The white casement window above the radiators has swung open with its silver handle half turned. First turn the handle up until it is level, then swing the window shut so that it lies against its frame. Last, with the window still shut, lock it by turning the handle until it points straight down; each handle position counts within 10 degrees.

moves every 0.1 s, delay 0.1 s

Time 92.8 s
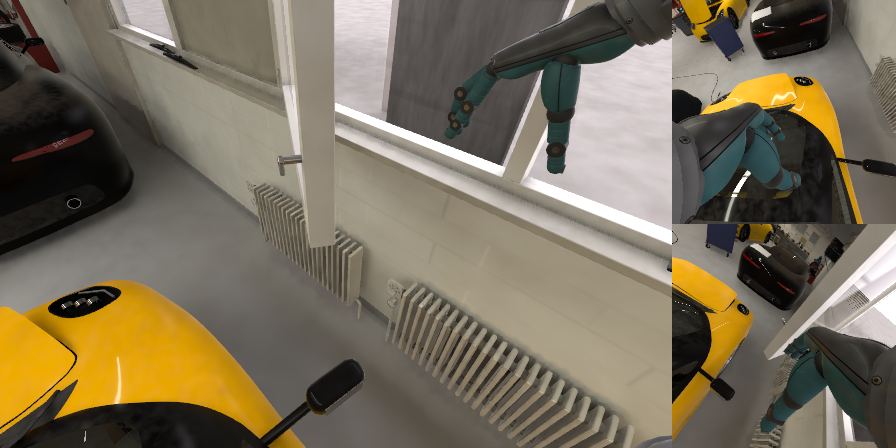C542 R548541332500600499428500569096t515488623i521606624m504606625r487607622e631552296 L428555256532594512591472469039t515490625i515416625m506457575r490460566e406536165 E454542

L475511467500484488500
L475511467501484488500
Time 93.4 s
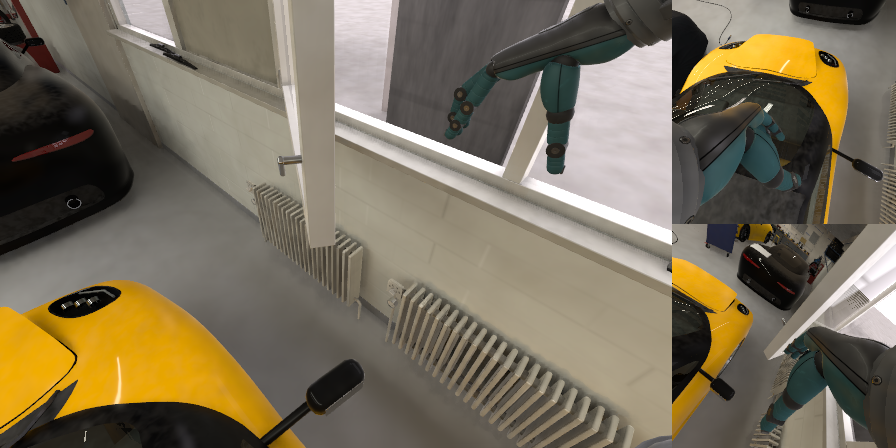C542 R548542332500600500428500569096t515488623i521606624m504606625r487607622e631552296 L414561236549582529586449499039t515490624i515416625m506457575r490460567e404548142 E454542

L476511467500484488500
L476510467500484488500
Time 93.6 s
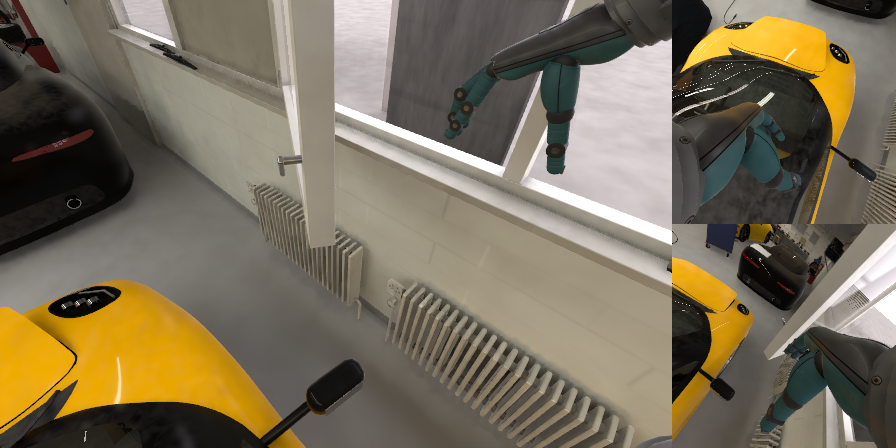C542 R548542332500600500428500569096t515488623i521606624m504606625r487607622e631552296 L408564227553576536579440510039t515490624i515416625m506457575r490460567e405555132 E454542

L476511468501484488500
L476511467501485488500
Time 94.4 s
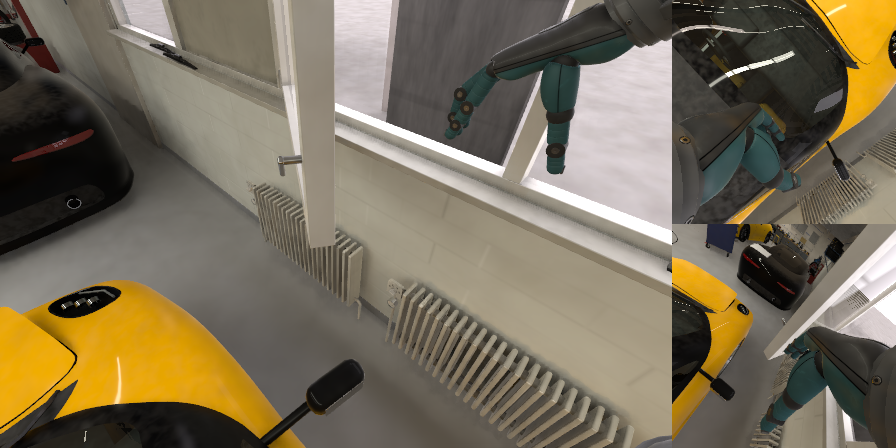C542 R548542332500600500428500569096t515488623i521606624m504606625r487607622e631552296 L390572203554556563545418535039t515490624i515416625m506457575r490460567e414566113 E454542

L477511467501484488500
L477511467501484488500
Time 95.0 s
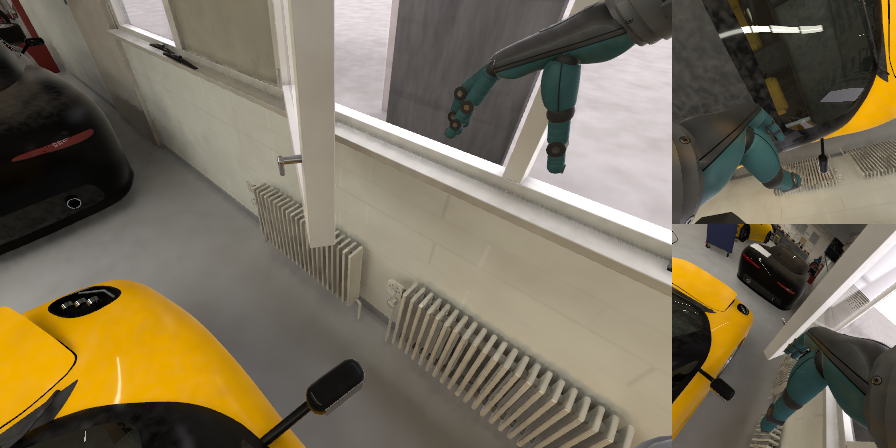C542 R548541332500600499428500569096t515488623i521606624m504606625r487607622e631552296 L374578181541540582505409542039t515490624i515416625m506457575r490460567e423572103 E454542

L478510468501484488500e507504495
L478511468501484488500e506503496
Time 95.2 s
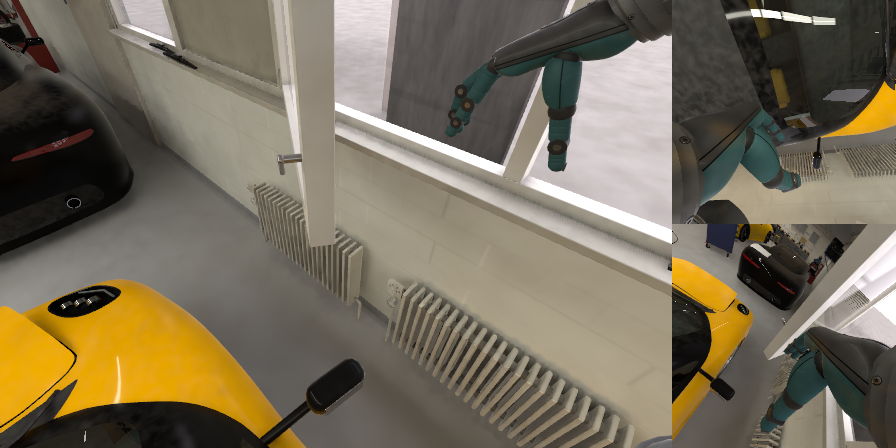C542 R547543333500600499429500570096t515488623i521606624m504606625r487607622e630554295 L369582179537537585496409541039t515490624i515416625m506457575r490460567e421575104 E454542

L478511468501484488500e504502497
L478511468501485488500e502502500
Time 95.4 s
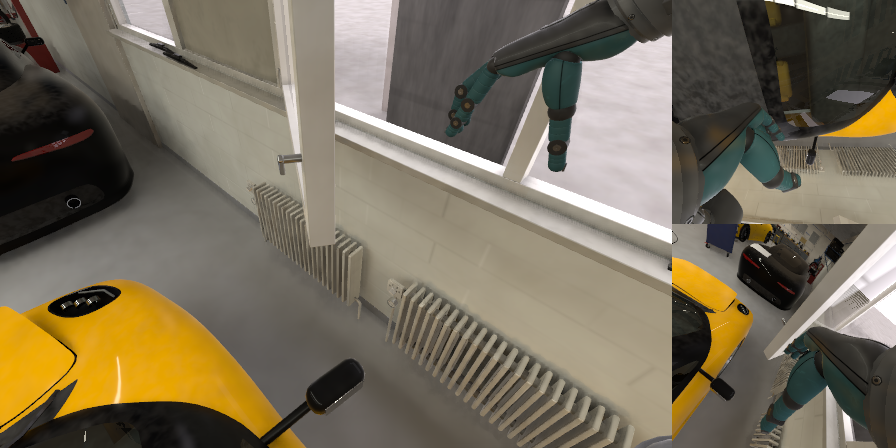C542 R547543333500600499429500570096t515488623i521606624m504606625r487607622e630554295 L364584172530533589483410539039t515490624i515416625m506457575r490460567e422575103 E454542

L478511468501485488500
L479510468501484488500
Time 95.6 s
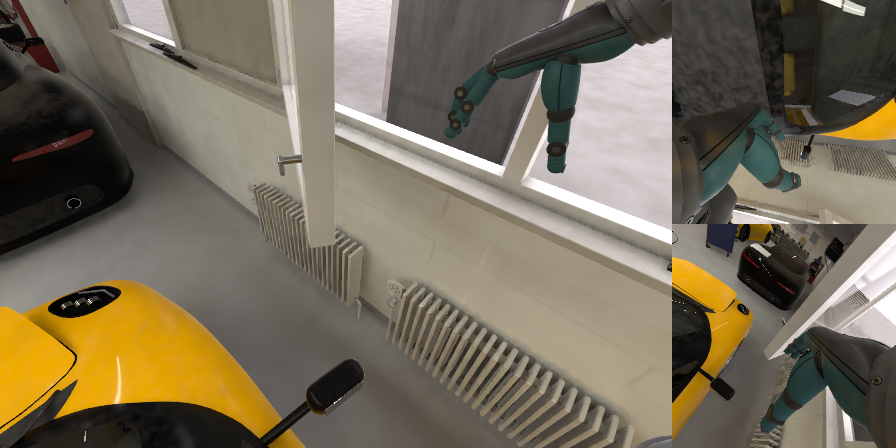C542 R548541332500600500428500569096t515488623i521606624m504606625r487607622e631552296 L361584163522530593471411536039t515490624i515416625m506457575r490460567e425574101 E454542

L479511468500484488500
L478510468501484488500
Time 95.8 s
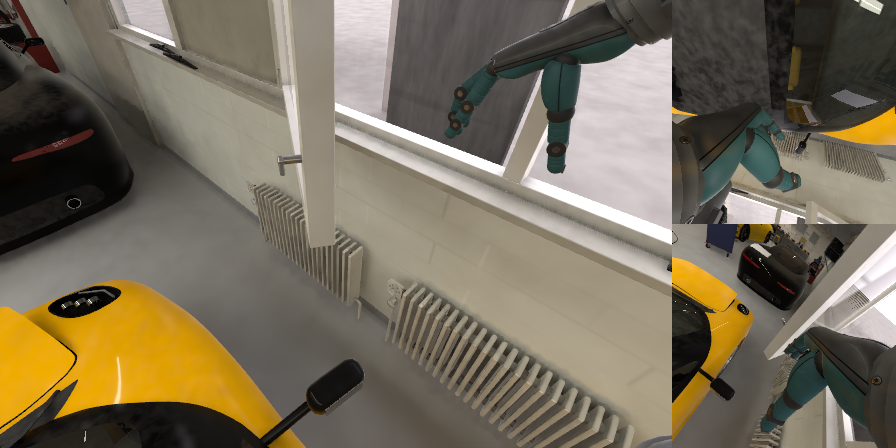C542 R548541332500600500428500569096t515488623i521606624m504606625r487607622e631552296 L357586157514528595459414531039t515490624i515416625m506457575r490460567e425574101 E454542

L479510471501485488500
L482509473501486489500
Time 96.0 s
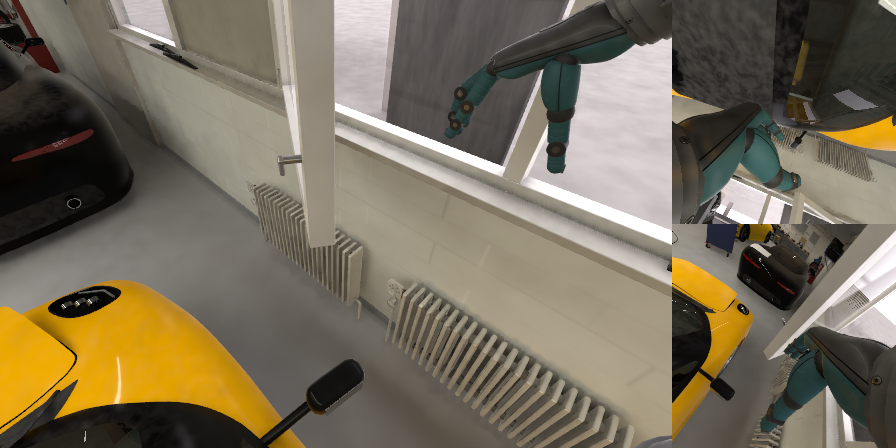C542 R548541332500600500428500569096t515488623i521606624m504606625r487607622e631552296 L352588150505526596449418525039t515490624i515416625m506457575r490460567e424574102 E454542

L485507479500489492500
Re500501500 L489505484500492494500e495493504
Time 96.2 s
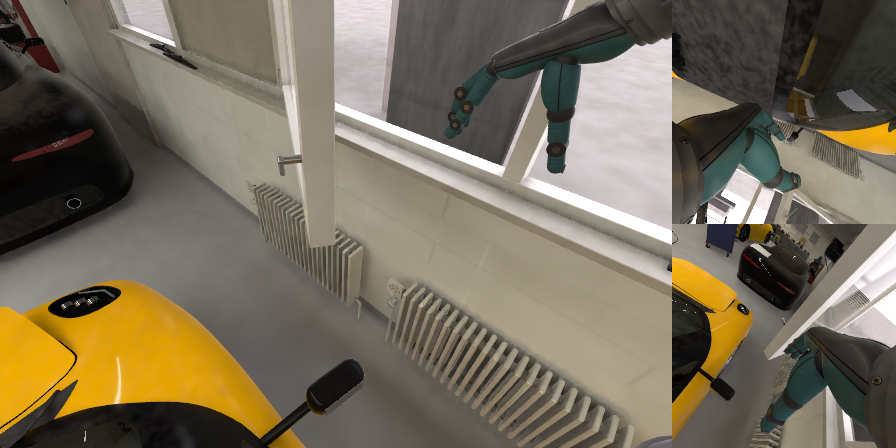C542 R548541332500600500428500569096t515488623i521606624m504606625r487607622e631552296 L348590145498525597440422519039t515490624i515416625m506457575r490460567e423573103 E454542

L492503489500494496500e496493504
L495503493500496497500e498496503
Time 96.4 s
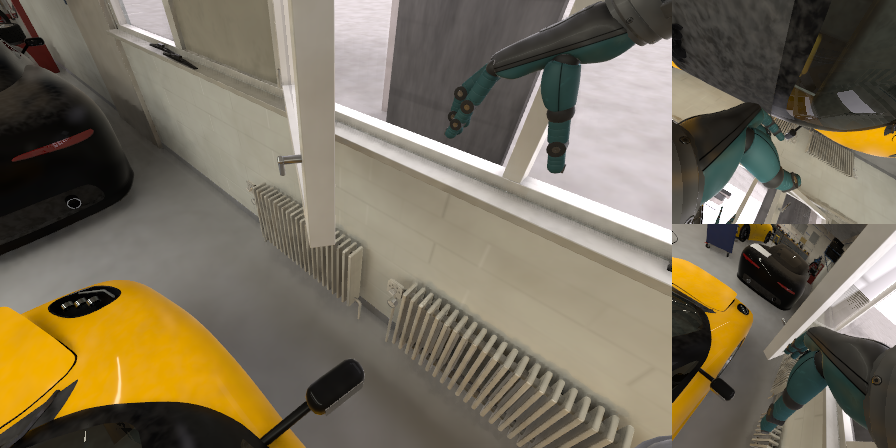C542 R548541332500600500428500569096t515488623i521606624m504606625r487607622e631552296 L346591142495525597437424516039t515490624i515416625m506457575r490460567e422572104 E454542

Le499498501
hold
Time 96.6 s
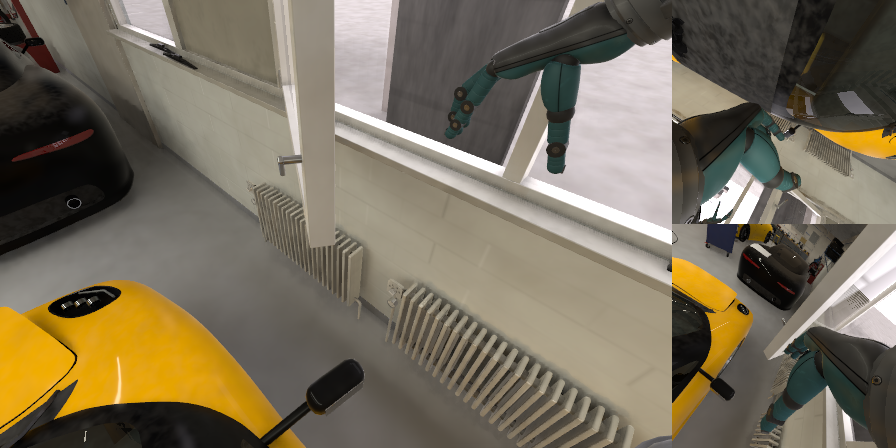C542 R548541332500600500428500569096t515488623i521606624m504606625r487607622e631552296 L345591141493525596435425515039t515490624i515416625m506457575r490460567e421571105 E454542

hold
E502500
E516497
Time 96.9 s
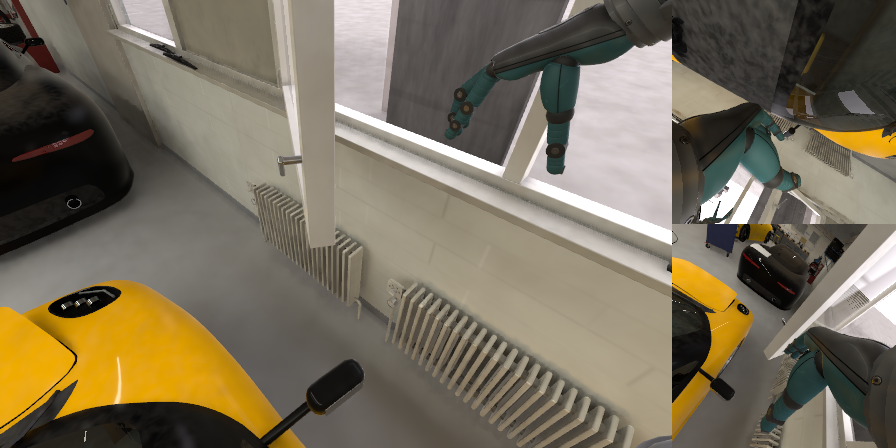C542 R548542332500600500428500569096t515488623i521606624m504606625r487607622e631552296 L345591141493525596435425515039t515490624i515416625m506457575r490460567e421571105 E454542

E542493
E575488
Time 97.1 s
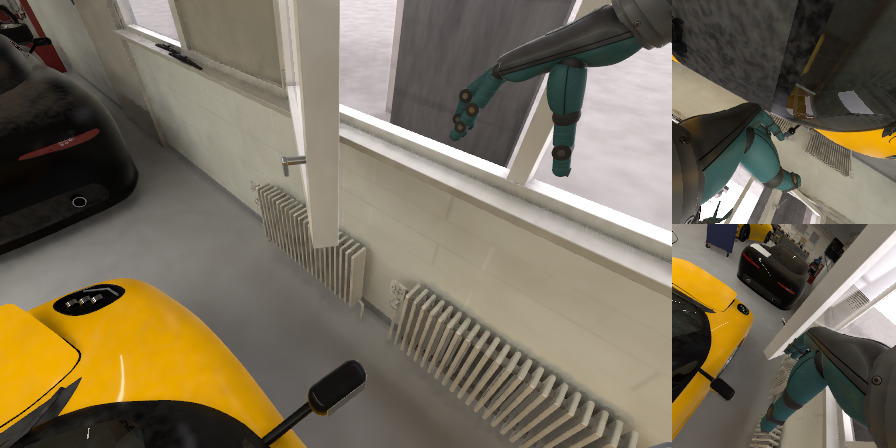C542 R549542332500600500429500570096t515488623i521606624m504606625r487607622e632552294 L344591143494525597435425515039t515490624i515416625m506457575r490460567e420571106 E457542

E607483
E633479
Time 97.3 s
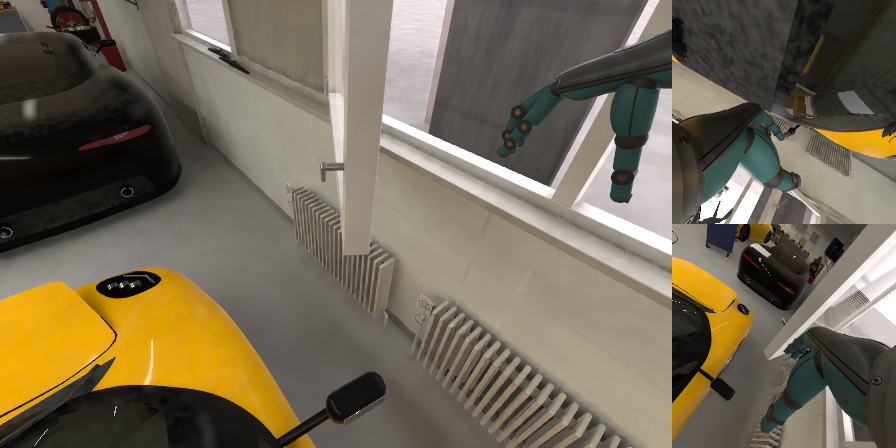C541 R558545325500600500438500579096t515488623i521606624m504606625r487607622e635556277 L331595162506525597438425523039t515490624i515416625m506457575r490460567e402574116 E465540

E652475
E660474
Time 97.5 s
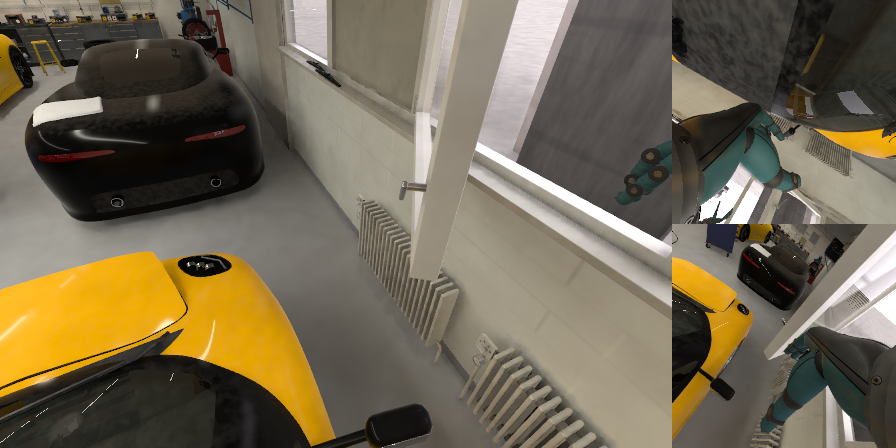C538 R583543309500600500459500591096t515488623i521606624m504606625r487607622e646554244 L323593207529525592445425538039t515490624i515416625m506457575r490460567e381572145 E481538

E659474
E646476
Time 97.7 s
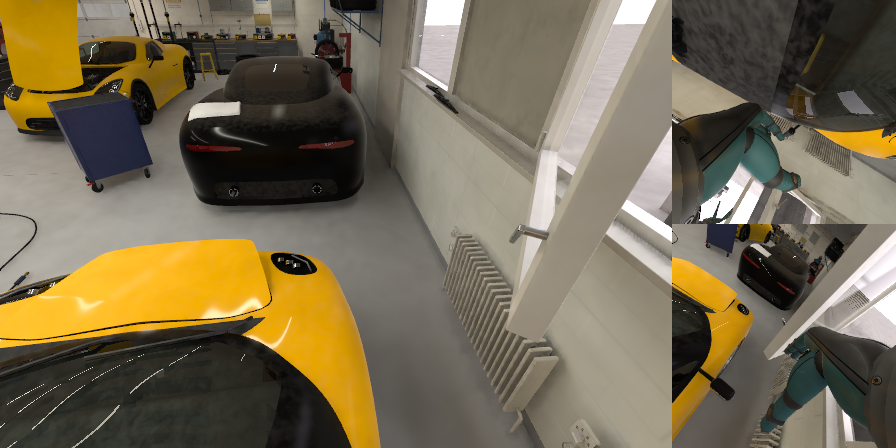C535 R604547273499600500492500600096t515488623i521606624m504606625r487607622e642558191 L325597264558525577461425554039t515490624i515416625m506457575r490460567e358576186 E501535

E625480
E595485
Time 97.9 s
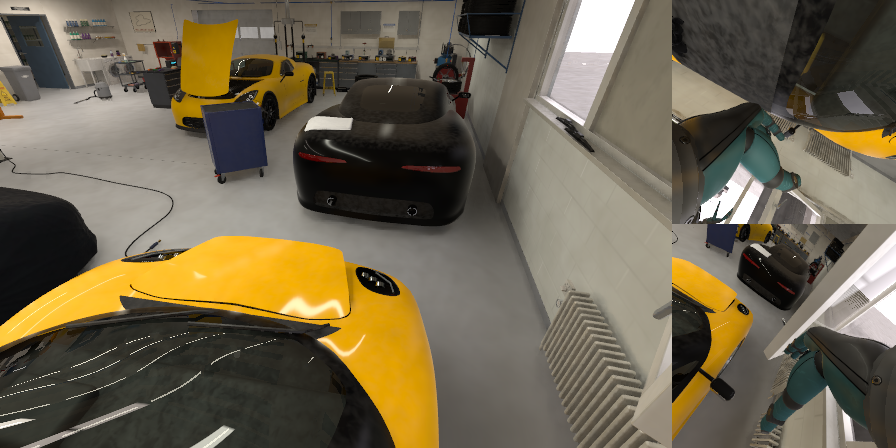C532 R613551235499600500525500597096t515488623i521606624m504606625r487607622e623562145 L346601316580525554480425564039t515490624i515416625m506457575r490460567e353581232 E518532

E560490
hold
